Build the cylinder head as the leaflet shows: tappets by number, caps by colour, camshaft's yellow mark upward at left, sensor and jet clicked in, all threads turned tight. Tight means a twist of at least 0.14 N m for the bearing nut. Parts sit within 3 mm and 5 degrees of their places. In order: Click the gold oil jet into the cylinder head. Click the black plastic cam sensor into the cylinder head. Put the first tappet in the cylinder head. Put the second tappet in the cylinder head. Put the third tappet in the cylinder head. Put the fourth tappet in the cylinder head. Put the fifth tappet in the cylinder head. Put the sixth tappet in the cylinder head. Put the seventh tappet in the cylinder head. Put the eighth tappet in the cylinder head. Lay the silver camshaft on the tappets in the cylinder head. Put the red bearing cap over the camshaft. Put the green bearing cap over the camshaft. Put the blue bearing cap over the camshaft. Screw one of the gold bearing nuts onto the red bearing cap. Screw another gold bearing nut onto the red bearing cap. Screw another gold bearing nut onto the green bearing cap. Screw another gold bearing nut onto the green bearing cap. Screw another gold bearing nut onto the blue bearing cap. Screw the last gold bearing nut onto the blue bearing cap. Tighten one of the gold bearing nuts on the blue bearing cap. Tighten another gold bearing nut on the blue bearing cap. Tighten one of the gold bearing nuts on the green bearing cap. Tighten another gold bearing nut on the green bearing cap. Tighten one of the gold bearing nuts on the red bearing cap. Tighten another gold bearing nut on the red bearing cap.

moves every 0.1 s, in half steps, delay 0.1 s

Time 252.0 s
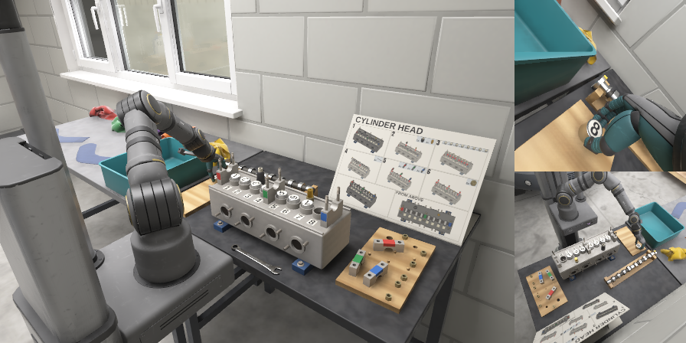C526 R454653557500600500558500581026t513519604i520558606m505556605e425563470

R502430500
R500402500
R502378498t501514497i499491498m500494498
R502368496t501516496i499490497m500493497
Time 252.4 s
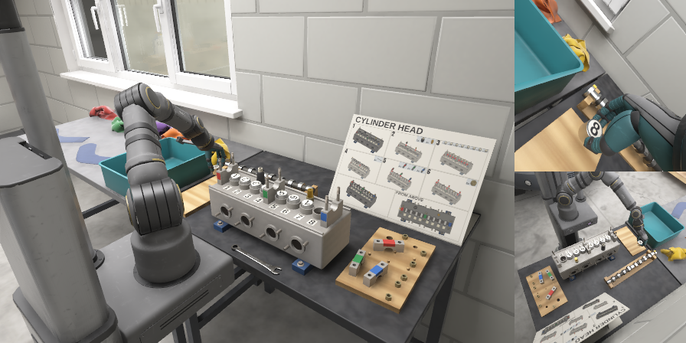C526 R454637557500600500558500581025t513519604i520557606m505556605e427555465

R509366489t501517496
R517368481i499490497
R531378462m500493498
R544388445
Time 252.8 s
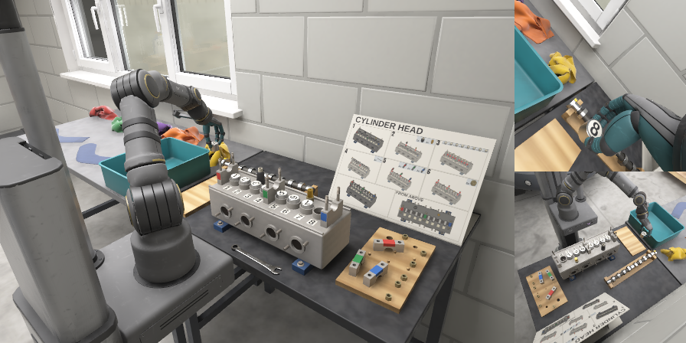C526 R457613554500600500558500581025t513519604i520557605m505555605e430546456

R559410425
R570430411
R577456400
R583476396
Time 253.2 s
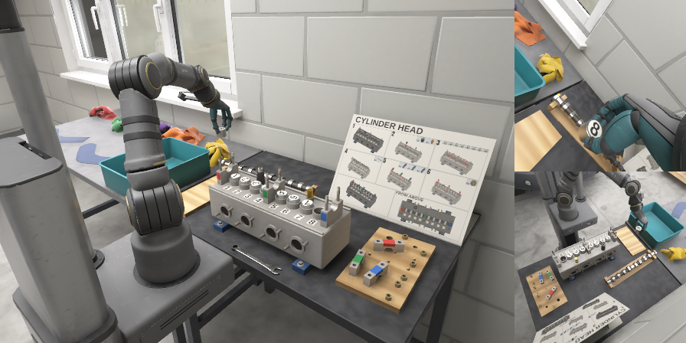C526 R468599539500600500558500581025t512519604i521557605m505555605e437536441

R584490394
R584496394
R582498394
R582500392
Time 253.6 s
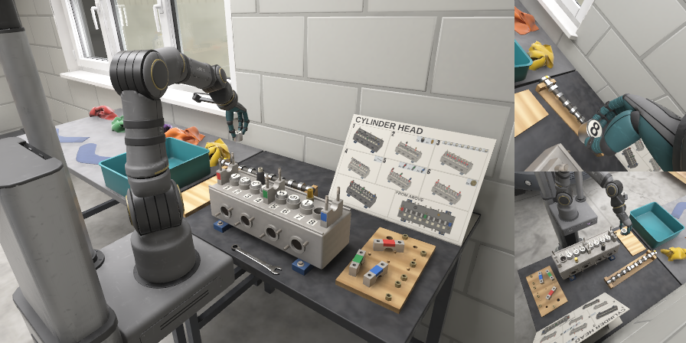C526 R481598522500600500558500581025t512519604i521557605m505555605e444533428

R582500392e541502409
R582500394e540508411
R584500394e536514415
R584500394e526518420
